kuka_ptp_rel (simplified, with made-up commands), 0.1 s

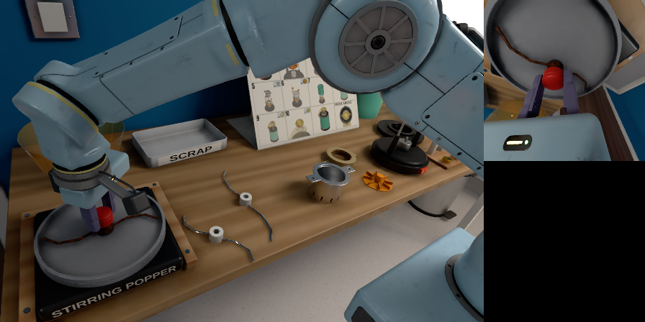R joints -57 56 -4 63 -15 71 -13, 444 537 82, 0 0 -100, -72 70 0, 31. Torso joints 498. Camera 75 541 440, 67 -48 -57, -51 -85 11

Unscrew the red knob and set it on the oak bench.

PTP_REL {A1 1.63, A2 -0.55, A3 3.10, A4 1.23, A5 -2.48, A6 -0.75, A7 -10.60}
GRIP(0.0)
